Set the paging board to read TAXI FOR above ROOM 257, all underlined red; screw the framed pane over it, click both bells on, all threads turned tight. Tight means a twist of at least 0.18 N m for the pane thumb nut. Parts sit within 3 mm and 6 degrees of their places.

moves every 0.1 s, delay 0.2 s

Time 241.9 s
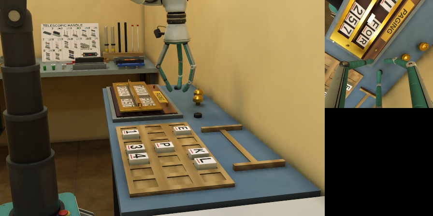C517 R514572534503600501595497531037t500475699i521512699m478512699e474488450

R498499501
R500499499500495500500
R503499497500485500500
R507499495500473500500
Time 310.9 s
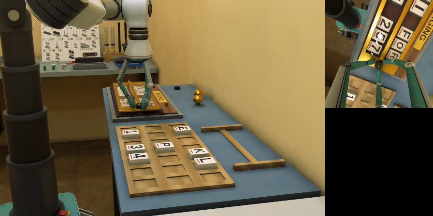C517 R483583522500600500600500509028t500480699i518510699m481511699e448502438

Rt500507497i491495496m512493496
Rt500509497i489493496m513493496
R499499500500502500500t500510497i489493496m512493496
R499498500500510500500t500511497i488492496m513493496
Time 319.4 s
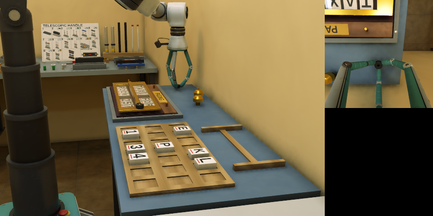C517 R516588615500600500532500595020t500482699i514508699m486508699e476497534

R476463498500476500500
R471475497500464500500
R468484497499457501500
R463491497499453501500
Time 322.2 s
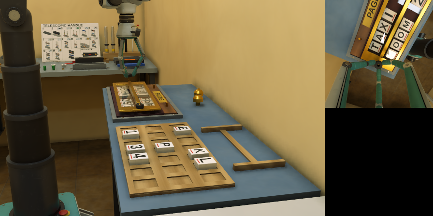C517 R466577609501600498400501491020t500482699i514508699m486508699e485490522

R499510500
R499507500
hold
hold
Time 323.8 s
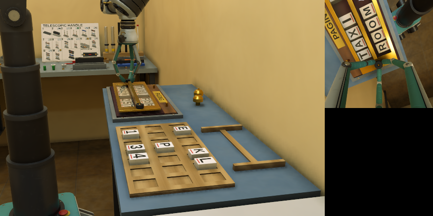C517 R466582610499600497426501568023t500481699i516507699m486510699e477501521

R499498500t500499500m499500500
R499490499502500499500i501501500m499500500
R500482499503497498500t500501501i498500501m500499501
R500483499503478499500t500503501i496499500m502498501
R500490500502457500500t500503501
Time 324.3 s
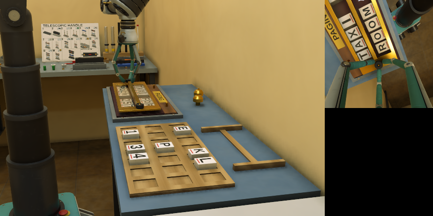C517 R466582610499600497427501568026t500479699i518509699m484510699e478501521

R499496500500440500500t500505500i495498500m504497500
R498499501500433500500t500505500i496498500m504497500
R498499500500431500500t500506500i496498500m504497500
R499499500500431500500t500505500i496498500m504498500
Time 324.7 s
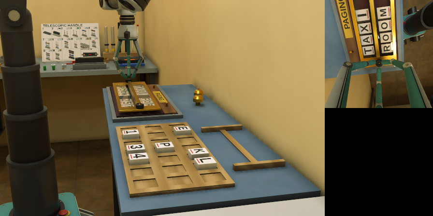C517 R467578609500600500406500535019t500483700i513507699m486508700e482496520

R499499500500431500500t500501499i499499499m502499499
R499499501500431500500t500505498i493496497m507496497
R499499501500431500500t500502500i499499500m501499500
R499499501500431500500t500502500i497499500m503499500
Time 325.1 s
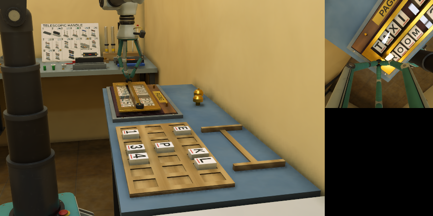C517 R467578609500600500410500457007t500489699i509505699m491505699e487487522

R499499500500431500500t500505499i493496498m507496498
R499500500500435500500t500500501i501501501m499501501
R499506500500453500500t500502499i497499499m503499499
R499511500500479500500t500499501i502501501m498501501
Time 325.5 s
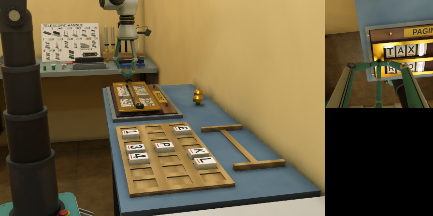C517 R467578610500600500468500405000t500493699i505503698m495503698e491479525

R499511500500515500500
R498507500500544500500m498501501
R498507500499563500500t500497501i502500501
R499507500499571501500
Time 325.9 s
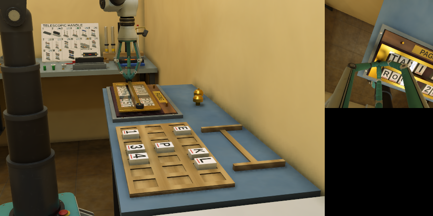C517 R467579610500600501502501400001t500494699i506504699m495504699e491476527

R499507500500574501500m496500502
R499507500500575500500t500496502i502501502e487528489
R498507500500575500500t500495502m495499502
R498507500499575500500
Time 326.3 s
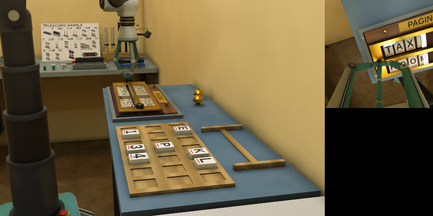C517 R467579610500600500433500425001t500494698i507504698m495505698e488484524

R499507500499575500500t500495502m494499502
R499507500500575500500t500495502i501502502
R499507500500575500500t500495502m494500502
R499508500500575500500t500495502i501503502
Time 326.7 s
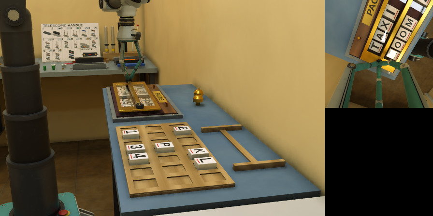C517 R466579610500600500400500501002t500493699i508503699m495504699e484493521

R499508500500575500500t500495502i500504502m494501502
R499508499500574500500i500505502m494502502
R499508499500574500500i500506502
R499508499500575501500i500507502m496503502
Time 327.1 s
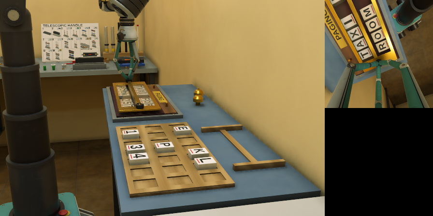C517 R466579610500600500435500576003t500492699i508501699m493502699e476503519

R499508499500575501500m496504502e468529499
R499508500500575500500i500508502
R499508500499575500500i500509502
R498508500499575500500m497505502
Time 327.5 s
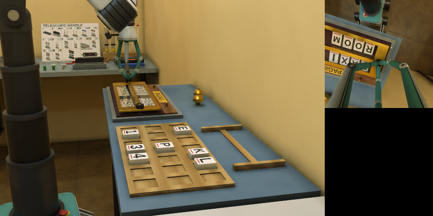C517 R467579610500600501513499599004t500491699i508501699m492502699e466513519

R498508500500575500500i500510502
R498508500500575500500i501509502m498506502e457523507
R499508499500575500500t500497502m499506502e456520509
R499508500500575500500i503506502m500506502e455517512
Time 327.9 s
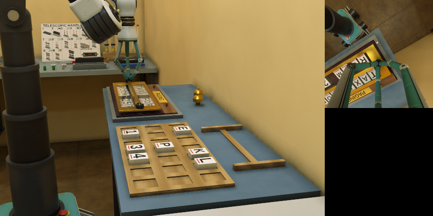C517 R467579610500600500583500556004t500491700i505505699m490502699e454521521

R499508500499575500500i504504502e453515514
R499507500499571500500m501506502e455512516
R499502499499551500500i505502502
R499496499t500497501m501503502
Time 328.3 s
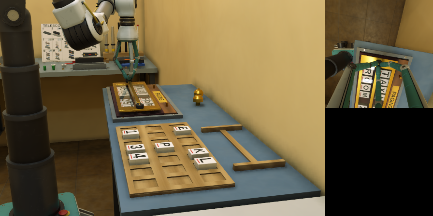C517 R466579610500600501597501474006t500492700i505508700m490504700e440527525

R500495498499511499500t500499500i505500501m500501501
R500496499500504499500t500502498
Rt500503499i499496499m500497499
Rt500502499i498496498m501496498
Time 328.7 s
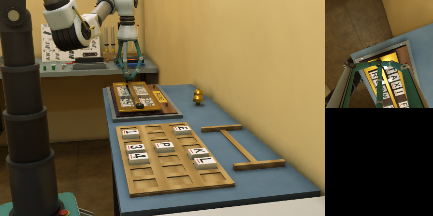C517 R466579610499600500577500436011t500489701i509509701m492509702e431528529

Ri497497499
hold
hold
hold
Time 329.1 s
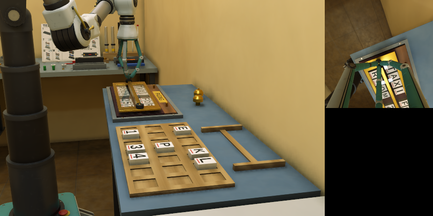C517 R467578610500600500576500435004t500492699i507504700m493505699e431529529

R498500500
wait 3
R499499501500476500500
R499499501500451500500e533493486
R500499500500432500500
R500500499500426500500
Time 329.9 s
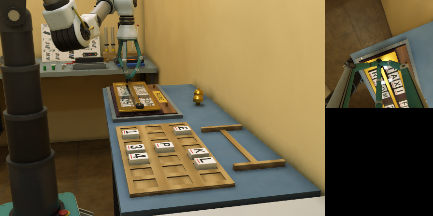C517 R466578609500600500579500439004t500492699i507504700m493505699e432529528

R499500499500425500500
R498499500500425500500e547480485
R499499500500425501500
R499499500499425501500
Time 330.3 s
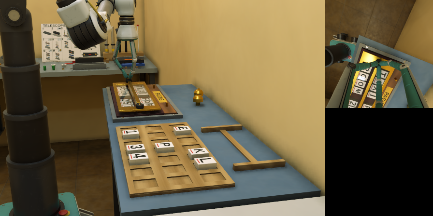C517 R467578609501600500599499516004t500492699i507504700m493505699e447525522

R499499500500425501500
R499499500500424500500
R499499500500424500500
R499499500500424500500
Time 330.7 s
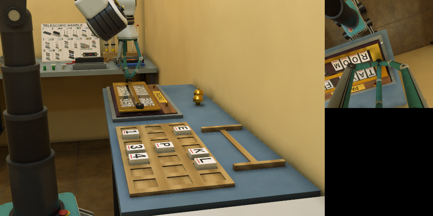C517 R466578609500600500551500586004t500492699i507504700m493505699e461517519

R499500501499425501500
R499500501499425501500
R499499500500425500500e529467503
R499499500500424500500
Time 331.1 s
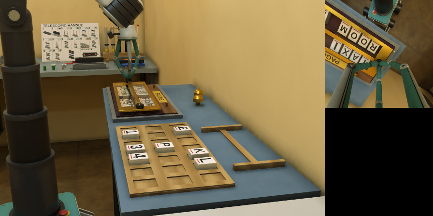C517 R466578609500600500466500594004t500492699i507504700m493505699e473508518

R499499500500424500500
R499499500500424500500
R499499501500425501500
R499499500500425501500
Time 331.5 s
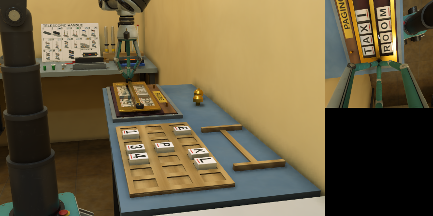C517 R467578609500600500406500534004t500492699i507504700m493505699e482497520

R499499501500424500500
R498500500500428500500
R498505501500448500500
R499511500500476500500
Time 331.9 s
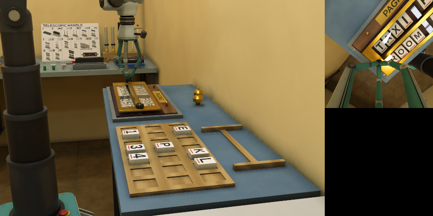C517 R467578609500600500414500450004t500492699i507504700m493505699e487487522

R499511501500514500500
R499509500500544500500
R499509500500564500500
R499508500500572500500i500499501m499499501
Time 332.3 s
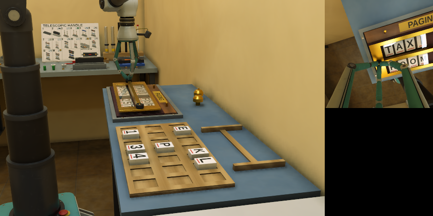C517 R467579610500600501439501420004t500492699i507505699m494505699e489483524

R499508500499574501500m498498501
R499508500499575501500
R499508499500575500500t500499501m496498501
R499508499500575500500t500498501
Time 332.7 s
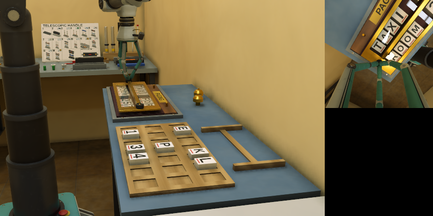C517 R466580610500600501401500483002t500492699i507504699m495505699e484492521

R498508499500575500500m496499502
R498508499499575500500i500502502
R498508499499575500500t500498502m496500502e472530496
R499508499499575500500i499504502e471529497
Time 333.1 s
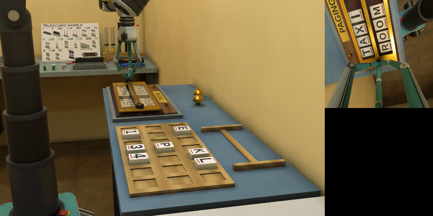C517 R467580610500600501422500563002t500492699i508502699m494503699e477502519

R499509499500575500500
R498509499500575500500t500499501i499505501m496502501
R498509500500575500500
R498509500500575500500i500506501m497503501
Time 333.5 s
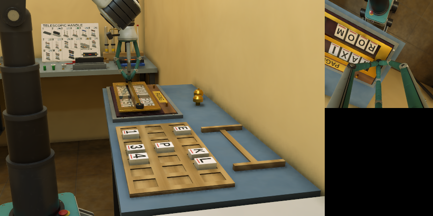C517 R467579610500600500496500600003t500491700i508501700m493502700e469511519

R498509500500575500500
R498509500500575500500i501505501m498503501e458524505
R499509500500575500500m498504501
R499509500500575500500t500499501i502504501
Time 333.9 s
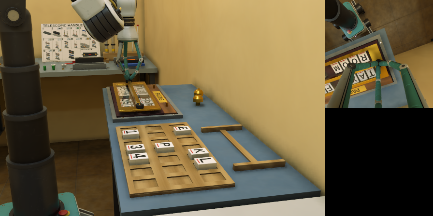C517 R467579609500600500572500569003t500491700i506504699m492502699e456520520

R499509500500575500500i503503502m500504502
R499509500500575500500m500504502e453514514
R499509500499575499500i504502502m501504502e454510516
R499509500499575500500i505502502m501504502e454507518
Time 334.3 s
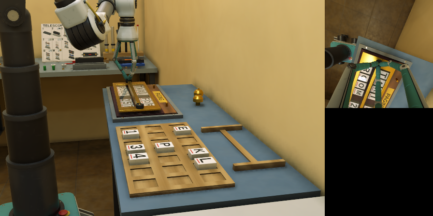C517 R466580610499600501600501491004t500492699i505506699m490503699e441526525

R499509499499575500500i505502501e453505520
R499508499499571500500i506502501m501502501e456502520
R499502498499551500500t500497500
R499497498i505501501m500499501
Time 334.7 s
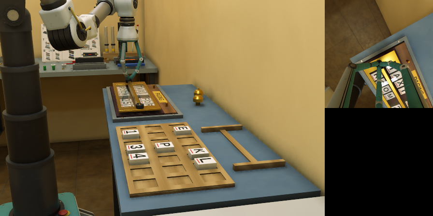C517 R466580610500600501559501420004t500493700i506506699m492507700e427529532

R499495498499511499500m499498501
Rt500501500i501499501m499497501
Ri497498500m500498500
R499499499500501500500i496498499m500498499
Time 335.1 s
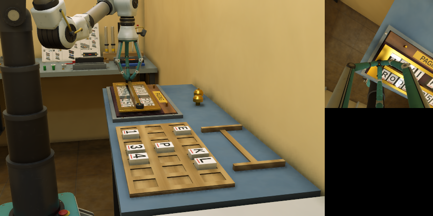C517 R466579610499600500520500402009t500490700i511507700m493507700e419529536

hold
hold
R499499501500476500500
R499499501500451500500e530502482
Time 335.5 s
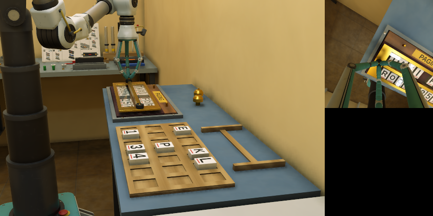C517 R466579609500600500518500402005t500491700i508505700m493504700e418529536

R499499500500431500500
R500500499500425500500e548497473
R499499499500424500500
R499499500500424500500
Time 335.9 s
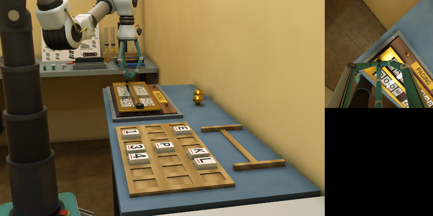C517 R467578610500600500558500418004t500491700i508505700m492504700e426529532

R498499500500424501500e549487479
R499500500500424501500
R499500500500424501500
R499500500500424501500
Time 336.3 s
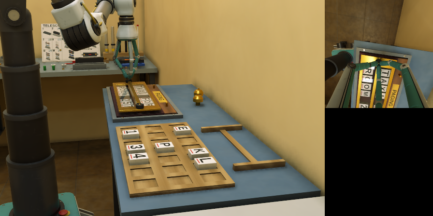C517 R467578610501600500600499493004t500491700i508505700m492504700e442526524

R499499500500424501500
R499499500500424501500e543472491
R499499500500424501500
R499499500500424500500
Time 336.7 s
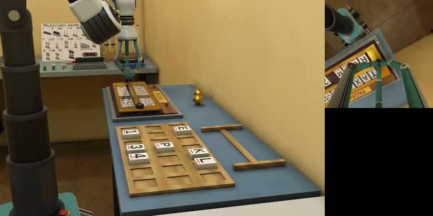C517 R467579609501600500568499573004t500491700i508505700m492504700e457520519

R499499500500424500500
R498499500500424500500
R499499500499424500500
R499500500499424500500
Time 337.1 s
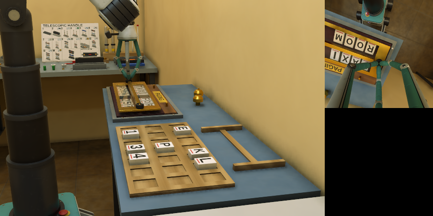C517 R467578609500600500486500599004t500491700i508505700m492504700e470510518

R499499501500423500500
R499499501500423501500
R499499501500424501500
R499499500500424500500
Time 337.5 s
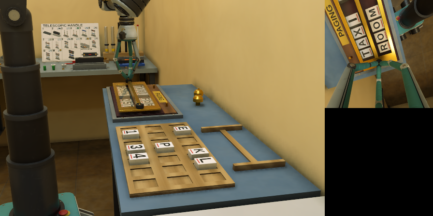C517 R467579609501600500415500552004t500491700i508505700m492504700e479500519

R498499500500424500500
R498500500500427500500
R499506501500448500500
R499511501500476500500
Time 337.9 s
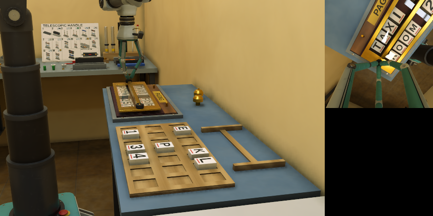C517 R467579609500600500406500467004t500491700i508505700m492504700e486490521

R499511501500514500500
R498509500500544500500
R499509500499563501500
R499508499499571501500i499499501
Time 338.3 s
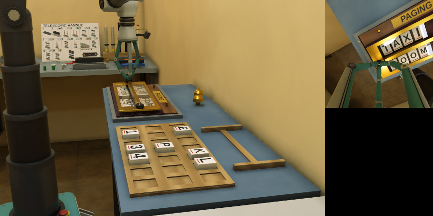C517 R467580610500600501426501433004t500492699i508505699m493505699e487486523

R499509500499574501500t500502499i497498499m502497499
R498509499500575500500t500506498i492495497m507494497
R498508499500575500500t500510497i487493495m512491495e478531492
R498507499500575500500t500509497e477530493
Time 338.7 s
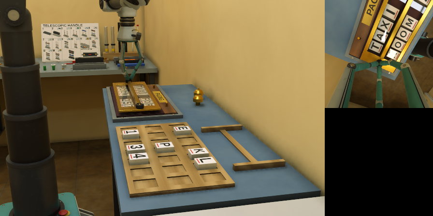C517 R467580610500600500400500501003t500493699i508504699m494505699e483495521

R498507499499575500500
R497507499499575501500m508493496
R497507499500575501500
R497507499500575500500
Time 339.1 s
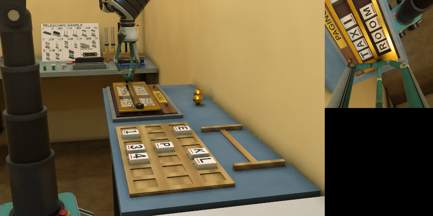C517 R467580610500600501435500576000t500495697i507501697m498503697e476504519

R496507499500575500500
R496507500499575500500
R497507501500575501500
R497507501500575501500e460525506
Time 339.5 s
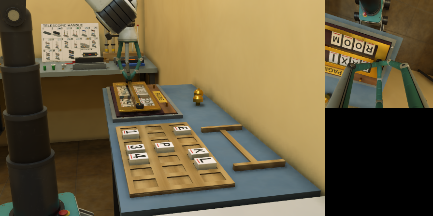C517 R467580609500600500514499599000t500495697i506501697m498503697e465514518

R497507501500575500500
R497507500500575500500
R497507500500575500500
R498507499500575500500e454516513
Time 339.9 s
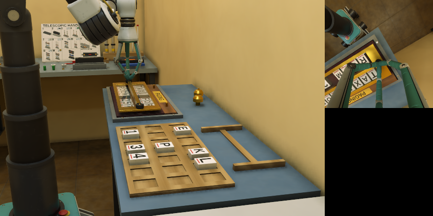C517 R467580610500600500584500555000t500495697i506500697m497503697e452522521

R498507499499575500500e454513516
R498507499499575500500t500503500i494499499m503496499e454510518
R498507499499575500500e453508520
R498507499499575500500e454504522
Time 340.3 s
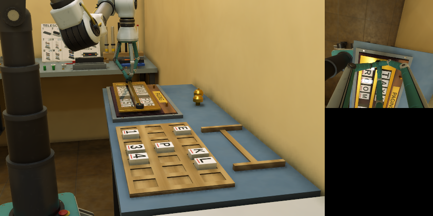C517 R467580610500600501599500484000t500495697i506501697m497504697e437527526

R498507499499575500500t500503499e454501523
R498506498499571501500m504494498e463499519
R498501498499551501500e481499510
R497495498499528500500
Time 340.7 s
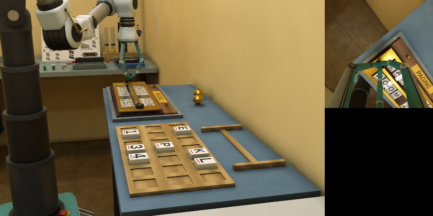C517 R467580610500600501544501410000t500496698i506501698m497506698e423529533

R498494498499511500500t500504499
Rt500497501i500503501m495500502
hold
hold
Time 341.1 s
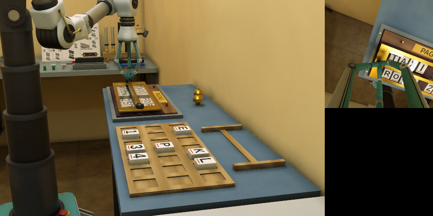C517 R467579610500600500501500400000t500495698i507501698m497504698e418529536

hold
hold
R499499500500477500500e516502490
R499499500500453500500
